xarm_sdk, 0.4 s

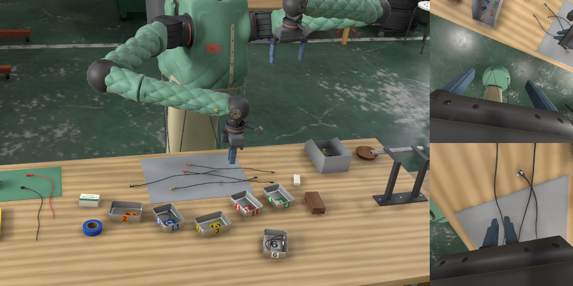R 792 -223 44, 0 0 -100, 97 -24 0, 14. L 630 45 344, 0 0 -100, 0 -100 0, 110. Camera 2277 -999 1123, -77 37 -52, 38 92 8
right.set_servo_cartesian([792.3, -223.3, 44.0, -179.8, 0.2, 76.3])
right.set_gripper_position(106)
left.set_servo_cartesian([630.0, 44.9, 343.8, -179.9, 0.1, 0.0])
left.set_gripper_position(850)

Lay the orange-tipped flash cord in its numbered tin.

right.set_servo_cartesian([793.1, -223.7, 12.2, -180.1, 0.4, 77.0])
right.set_gripper_position(83)
left.set_servo_cartesian([630.6, 44.6, 343.5, -179.9, 0.1, 0.0])
